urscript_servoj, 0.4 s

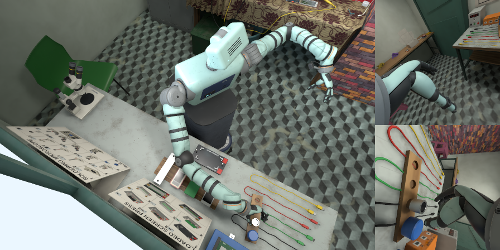R joints 64 29 -18 63 76 -65 -58, 741 -165 88, 63 -12 -76, 19 98 0, 48, tips 12 9 105, 18 69 106, 3 70 105. L joints -28 80 56 119 117 -76 49, 404 436 229, 5 -31 -95, -99 -10 -2, 81, tips 13 10 103, 18 -89 104, 3 -90 105. Torso joints 170. Base. Camera 667 -418 1159, -43 18 -89, 48 87 -5
servoj([1.1101, 0.5133, -0.3219, 1.1043, 1.3216, -1.1352, -1.0176]) # right
rq_move(104) # right
set_thumb([0.012, 0.009, 0.105]) # right
set_index([0.018, 0.069, 0.106]) # right
set_middle([0.003, 0.070, 0.105]) # right
servoj([-0.4932, 1.3993, 0.9826, 2.0834, 2.0350, -1.3257, 0.8486]) # left
rq_move(0) # left
set_thumb([0.013, 0.010, 0.103]) # left
set_index([0.018, -0.089, 0.104]) # left
set_middle([0.003, -0.090, 0.105]) # left
set_torso([0.170])
set_base([0.000, 0.000, 0.0000])

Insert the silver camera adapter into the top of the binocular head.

servoj([1.0973, 0.4981, -0.3224, 1.0686, 1.3246, -1.1006, -1.0752]) # right
rq_move(103) # right
set_thumb([0.013, 0.009, 0.105]) # right
set_base([0.000, 0.000, -0.0001])
